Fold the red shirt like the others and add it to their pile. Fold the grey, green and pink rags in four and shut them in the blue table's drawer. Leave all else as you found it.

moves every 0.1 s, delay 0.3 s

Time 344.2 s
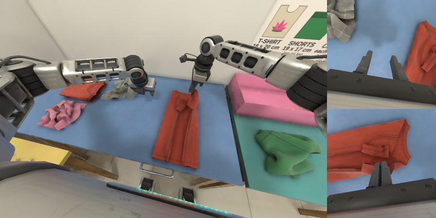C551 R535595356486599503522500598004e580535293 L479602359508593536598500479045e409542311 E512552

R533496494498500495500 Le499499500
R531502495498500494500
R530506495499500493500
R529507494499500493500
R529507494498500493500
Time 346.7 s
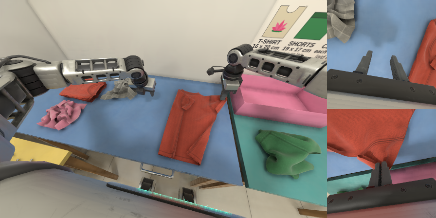C551 R575600347512599497521500598004e596533284 L479602358508593536598500479045e409542311 E512552

R475493507501500503500e487494508
R475494507501500503500
R474498506501500504500
R472504506501500504500
R472505507501500503500
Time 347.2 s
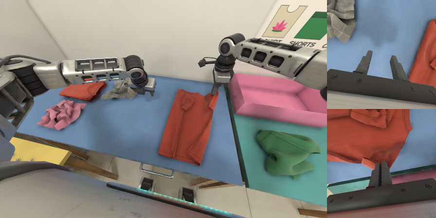C552 R562594351507600498521500598004e590530288 L479602358508593536598500479045e409542311 E512552

R472506508501500503500
R473511507501500503500
R474516506501500503500
R474517506
R475517507500500502500
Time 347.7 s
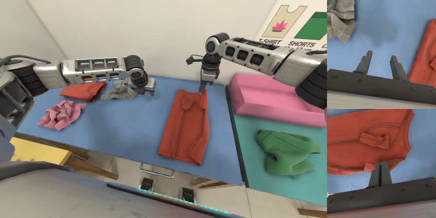C551 R546594355501600500521500598004e581532293 L479602359508593536598500479045e409542311 E512552

R479518506501500503500
R482519505
R484519504501500502500
R483520504501500502500
R485523504501500502500
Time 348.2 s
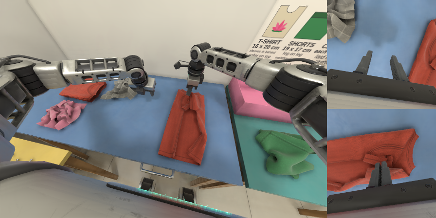C551 R533604359496600501522500598004e570538295 L479602358508593536598500479045e409542311 E512552

R488524504501500502500
R494516502500500502500
hold
hold
hold
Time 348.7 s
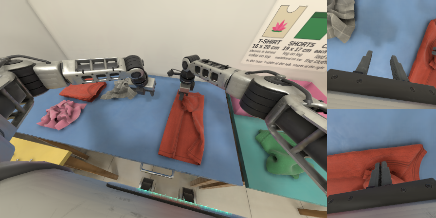C551 R524615361492600502522500598004e558545296 L479602359508593536598500479045e409542311 E512552

hold
L509501484497500501500
R500500500 L518502468493500501500
L522503462492500502500
L521503463492500502497
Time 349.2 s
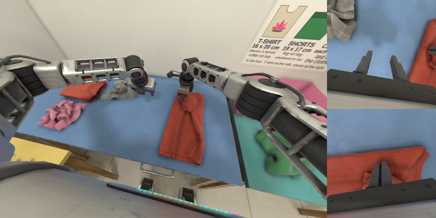C551 R524617361491600502522500598004e557546295 L479602358507593536598500479045e409542311 E512552

L521503463491500502500e517501508
L521503463491500502500
L521502463492500502500
L521503463492500501500
L521502463492500501500
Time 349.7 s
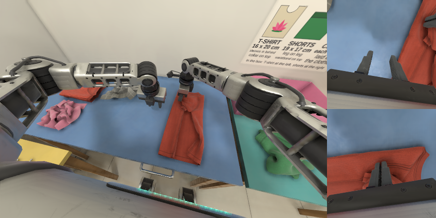C551 R524617361491600502522500598004e557546295 L491603337504598521598500479042e416544314 E512552

L522502463491500502500
L522503463491500502500
L521503464492500502497
L522506466494500501500
L522510469496500501500e527509500
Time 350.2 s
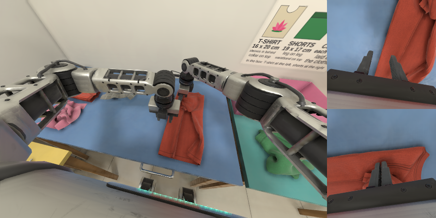C551 R524617361491600502522500598004e557546295 L502605317501600506598500479042e428548317 E512552

L523512471497500500500e527509499
L523512471497500500500
L523512471497500500500
L523511472497500500500
L523512471497500501500
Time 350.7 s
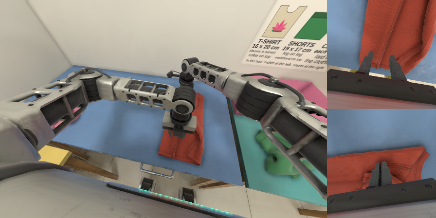C551 R524617361491600502522500598004e557546295 L513609301499600497598500479039e443553317 E512552

L521511473
L513507483498500500500
hold
hold
hold
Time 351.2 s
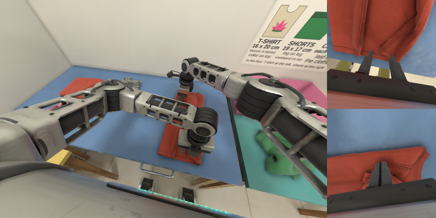C551 R524617361491600502522500598004e557546296 L526615284497600492598501479039e458560313 E512552

L498505508502500499497
L497510515504500499500
L497512512
L499510504
L500507501
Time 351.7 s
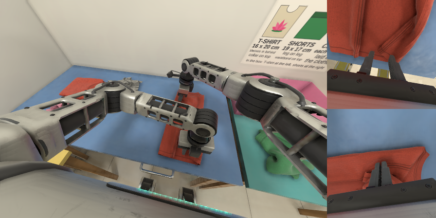C551 R524617361491600502522500598004e557546296 L526616285498600492598500479036e459561313 E512552

L501505500500500500493
L502503499
L503501499500500500493
L504500499
L504500499500500500492
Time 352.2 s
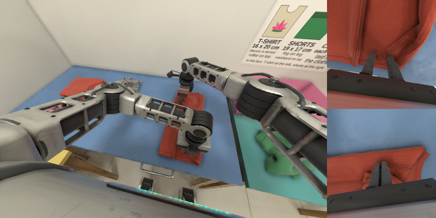C551 R524617361491600502522500598004e557546295 L526621288498600494598500479029e457562312 E512552

L504501499
L504501499500500500493
L506500499500500500493
L506500499500500500495
L504500499
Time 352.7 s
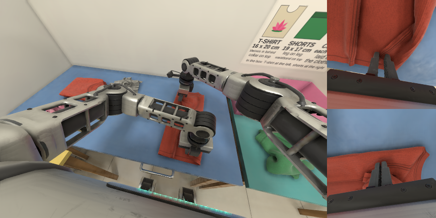C551 R524617361491600502522500598004e557546295 L528621287499600494598500479004e459562311 E512552

L501499499
L498493496
L496487492
L496490494
hold
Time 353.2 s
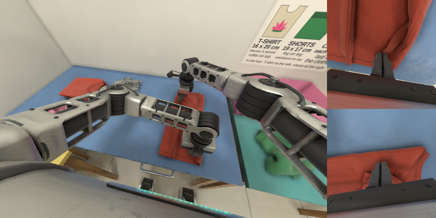C551 R524617361491600502522500598004e557546295 L529621287498600494598500479003e462562311 E512552

L500500500500500500500
hold
L500500500
hold
L499501498
L497501494e500498501
L495502491
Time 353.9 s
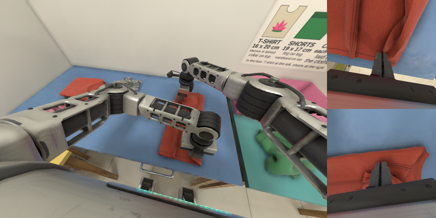C551 R524617361491600502522500598004e557546295 L528618285499600495598500479003e461562312 E512552

L495501491
L496503492
L498505493
L499505495
hold
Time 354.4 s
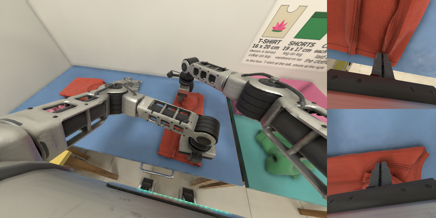C551 R524617361491600502522500598004e557546295 L526618281499600495598500479003e460562312 E512552

hold
hold
hold
R500500500500500500511 L497500500500500500510
R500500500500500500525 L495500501500500500522
L494500501
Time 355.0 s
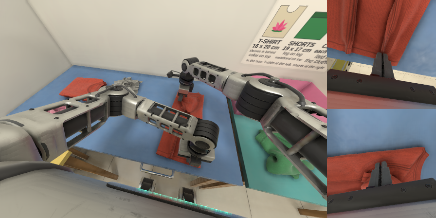C551 R524617361491600502522500598004e557546295 L526620279499600495598500479003e460563311 E512552

R499499500500500500505 L495498501500501500507
R499492501 L496492503501504500500
R499484501500500500504e504488503 L496485505501507500507
R500480500 L497481505501509500500
R501481498 L496482506501510500500
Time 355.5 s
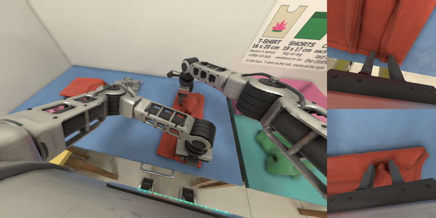C551 R524617361491600502522500598034e557546295 L524620280499600495598500478032e458563312 E512552

R508488487 L489488507501511499500
R516495475 L482494508501512499500
R522499467 L478497509501514499500
R524499465 L476497509501515499500
R525499464 L474497509501516499500
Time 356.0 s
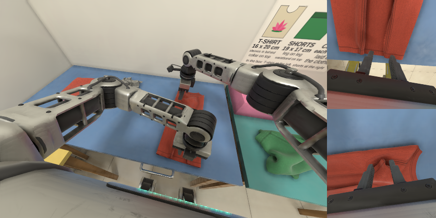C551 R524608360491600502522500598038e565541296 L522612283499600497593500464039e455557315 E512552

R524499463 L475497510501516499500
R524500463e538495479 L475497510501516499500
R524500463 L475497510501515499500
R525499464 L475497510501515498500
R525499464499500500503 L475497509501516499500e468486498
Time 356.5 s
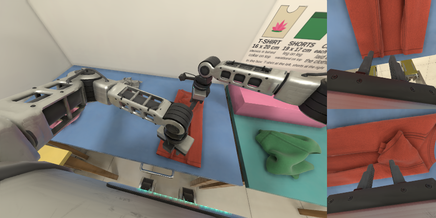C551 R537607340491600503522499598038e591540287 L507610288501600499578498437039e441553317 E512552

R524499463 L475497509501516499500e470485496
R524499464 L475497510501515499500
R524499464 L475497510502515499500
R524499464 L475497509501516499500
R524499464 L475497510501516499500
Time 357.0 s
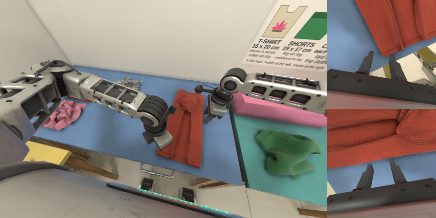C551 R549606322491600502522500598041e609537273 L495608293504600500558498419039e423546316 E512552

R524499464 L475497510501516498500
R524499464 L475497510501515498500
R524499465 L476497509502515499500
R517500475 L483498506501511500500
R507500490 L493499503500505500500
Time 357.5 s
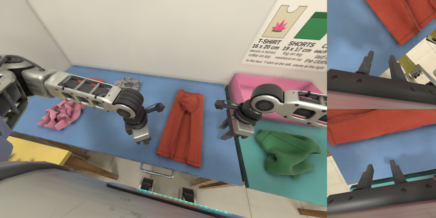C551 R563606300491600502522500598041e622536253 L480606299507600501529499404039e405540309 E512552

hold
hold
R485504495501500500500e497500510 L510505494501504500500
R470509489502501500500 L519509488502509500500
R464511487502502500500 L523511486502511499500
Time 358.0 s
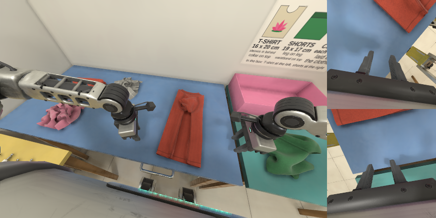C552 R570605290491600502522500598041e626534240 L473605302509600501513500401039e397537303 E512552

R465512486502502500500 L523511486503511499500e527509516
R465511486503502500500 L523511486503511499500
R465511487503502500500 L523511486502511499500
R465511487502502500500 L523511486502511499500
R465511487502502500500 L523511486502511499500
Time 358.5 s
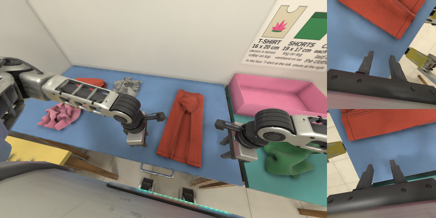C551 R558609286491600505523497597041e623538249 L481609297510600502500502400039e408541310 E512552

R465511487502502500500 L523511486502511500500
R467511487502501500500 L521511487502510500500
R480513492 L513513492501506499500
R494515498 L504515498
R500512500 L500512499
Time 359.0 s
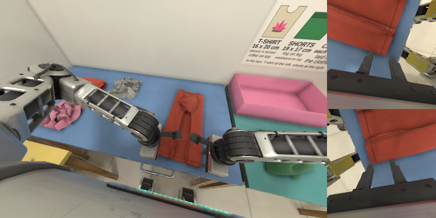C551 R537616278492599510528492596041e612550264 L495616288511599505477507403039e424548316 E512552

R501507500500500500492 L500507500500500500494
R501504502 L501503502
R501502504500500500492 L501501504500500500487
R502502505 L501501505
R502502505500501500491e501496502 L501501505500500500492
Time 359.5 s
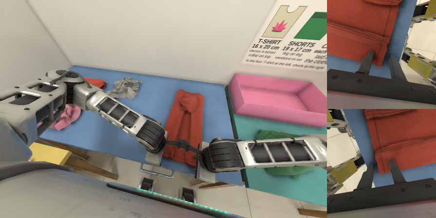C551 R532622276492599511528491596033e607556267 L498622286512599505472508404037e428553315 E512552

R502502506 L501501505
R502502505500500500492 L501502505500500500492
R503502506500500500492 L501502507500500500492
R503503507 L501502507
L501502506
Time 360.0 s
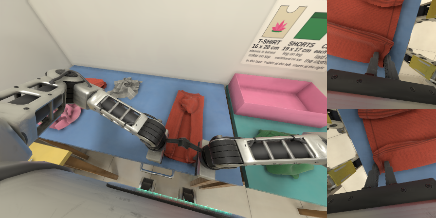C551 R532622278492599512528491595016e607555268 L499622288513599505472509405016e428552316 E512552

R502501503499500500500 L501500504499499501500
R502490503495500501500 L501490504495499502500
R502481504492500502500 L501480504492500502500
R500484503494500502495 L500484502494500501500
R500494501 L500494501
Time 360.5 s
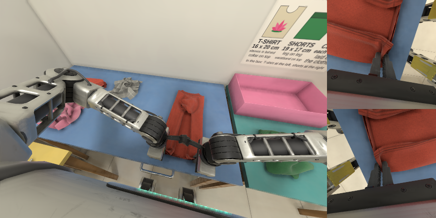C551 R533622280492599511528491596006e608554268 L499622291512599505472508404007e428551316 E512552

hold
hold
R500500500
hold
hold
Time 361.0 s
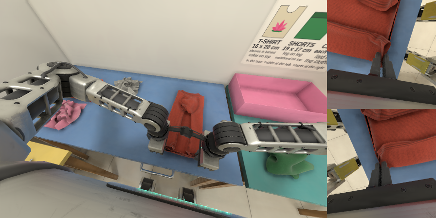C551 R533616281490599503528500596004e609550268 L500616292510599497472500404007e427547317 E512552

R500490501495500501500 L500490501496500502500
R501480502491500502500 L500480502491500503500
R502476503490500503500 L501476503490500503500e501484504
R501476502489500503500 L501476502490500503500e501484504
R500475502489500503500 L501475502490500503500
R500475502490500503500 L500475502490500503500
R500473500492500503500 L500473500491500502500
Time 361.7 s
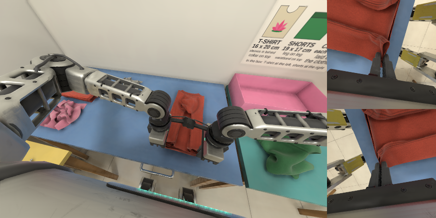C552 R534609282487599493528510595004e610545268 L500609292507599487472489405007e427543318 E512552

R500471498493500502500 L499471498493500502500
R500470498493500501500 L499470498494500502495
R499470498494500501500 L499470498494501502500
R499470498494500502500 L500470498494501502500
R499472497494500502500e499486503 L500472498494500502500
